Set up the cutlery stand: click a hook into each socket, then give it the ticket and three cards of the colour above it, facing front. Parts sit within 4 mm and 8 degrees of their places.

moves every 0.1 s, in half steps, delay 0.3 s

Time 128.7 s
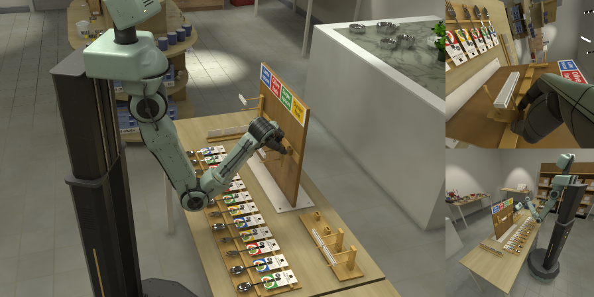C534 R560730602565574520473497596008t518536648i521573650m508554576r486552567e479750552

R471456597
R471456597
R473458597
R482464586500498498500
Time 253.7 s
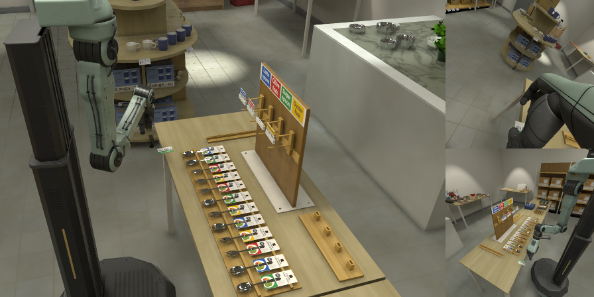C534 R414766683498600495489505599035t521520635i520596643m508553590r487549579e397731579

R563568532508478497500
R544564522506484499500t501500500
R525556512504492500500
R508534503
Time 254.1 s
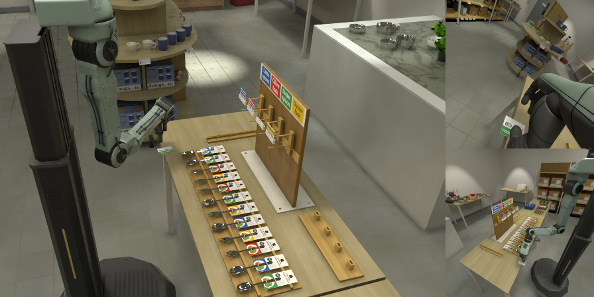C534 R429782691498600502472498596033t520521632i521592634m508553590r487549579e400731588

hold
hold
hold
R500506502
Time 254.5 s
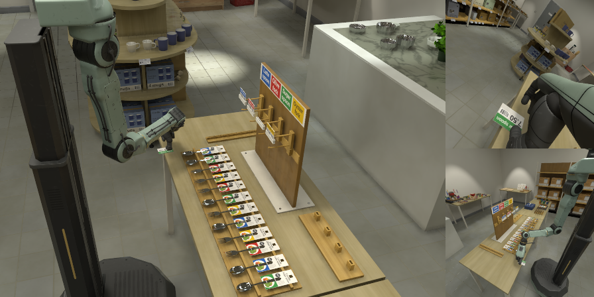C534 R436793695498600504464495593033t521521632i521592634m508553590r487549579e405731595

R502512502
R502520502500502498500
R502526502498502498500
R502526502
